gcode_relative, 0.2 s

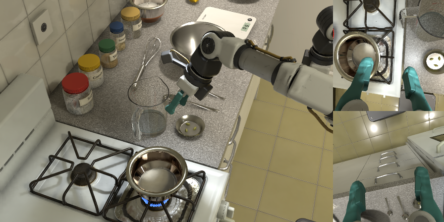R 339 -34 206, 0 0 -100, 0 100 0, 72. L 648 179 227, 42 20 -88, -19 -93 -30, 44. Camera 405 854 939, 26 -65 -72, -93 -36 -1

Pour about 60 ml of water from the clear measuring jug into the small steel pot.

T2 G91 G1 X25.0 Y-19.7 Z-15.3 A-9.3 B-6.2 C18.7 S44.0
